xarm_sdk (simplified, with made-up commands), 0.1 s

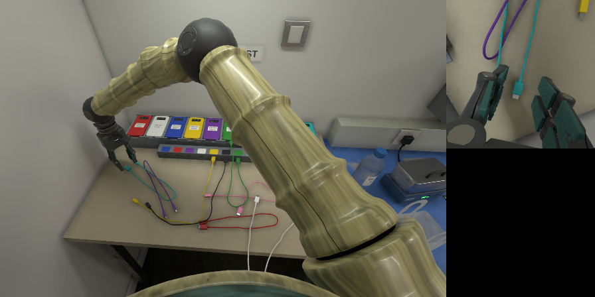R 766 251 860, -10 -7 -99, -58 82 -1, 46. Base. Camera 130 -16 1495, 70 -14 -70, -19 -98 0
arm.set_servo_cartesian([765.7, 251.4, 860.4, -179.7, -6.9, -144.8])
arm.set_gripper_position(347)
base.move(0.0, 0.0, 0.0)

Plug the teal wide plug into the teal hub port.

arm.set_servo_cartesian([763.2, 249.9, 836.2, -179.7, -6.9, -144.1])
arm.set_gripper_position(195)
base.move(0.1, 0.0, 0.0)
